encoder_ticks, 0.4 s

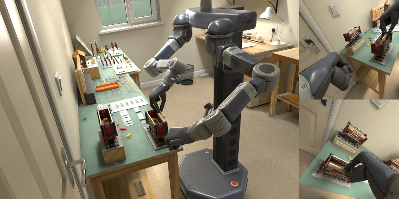R joints -25 61 -68 79 17 -106 94, 402 181 160, 2 5 -100, 99 -14 2, 0, tips 15 38 125, 23 51 126, 6 53 126, -11 43 56, -22 41 51. L joints 89 76 -96 61 135 -72 -68, 432 469 145, 2 -39 -92, -84 49 -23, 0, tips 21 -44 81, 17 -48 125, 6 -44 74, -10 -40 66, -22 -39 60. Torso joints 616. Base. Camera 692 1175 719, -22 -87 -43, -95 29 -11
1762,2743,1272,2952,2244,840,3112,0,15,38,125,23,51,126,6,53,126,-11,43,56,-22,41,51,3057,2913,957,2738,3587,1233,1275,0,21,-44,81,17,-48,125,6,-44,74,-10,-40,66,-22,-39,60,616,0,0,2048

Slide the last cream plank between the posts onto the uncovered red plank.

1738,2754,1262,2919,2245,826,3095,0,18,54,120,22,47,124,6,47,124,-11,43,56,-21,41,52,3057,2912,957,2738,3587,1233,1274,0,21,-44,81,17,-48,125,6,-44,74,-10,-40,66,-22,-39,60,616,0,0,2048
